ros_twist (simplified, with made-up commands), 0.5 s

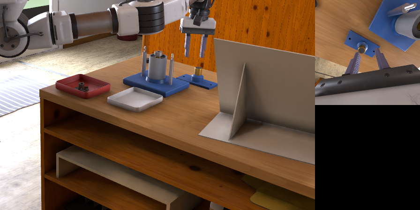R 884 136 108, -1 1 -100, -94 35 2, 41. Base. Camera -37 -1320 608, 44 81 -38, 89 -45 7

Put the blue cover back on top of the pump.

twist: {linear: {x: 0.036, y: -0.003, z: -0.045}, angular: {x: 0.00, y: -0.01, z: 1.48}}
gripper: {position: 0.041}
cmd_vel: {linear: {x: 0.000, y: 0.000}, angular: {z: 0.000}}
